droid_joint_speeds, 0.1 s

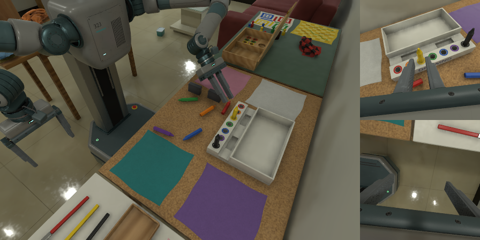R joints 20 118 -28 133 -74 69 -152, 330 -504 140, 0 0 -100, 0 -100 0, 128. L joints 99 32 -108 117 -142 65 -91, 709 69 120, 74 -19 -64, -25 -97 0, 27. Torso joints 573. Base. Camera 891 -577 711, -36 55 -76, 83 55 0

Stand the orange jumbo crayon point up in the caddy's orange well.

[0.00, 0.00, 0.00, 0.00, 0.00, 0.00, 0.00, 0.00, 0.01, -0.01, 0.05, -0.03, 0.20, 0.03, 0.07, 0.79, 0.000, 0.000, 0.000, 0.00]
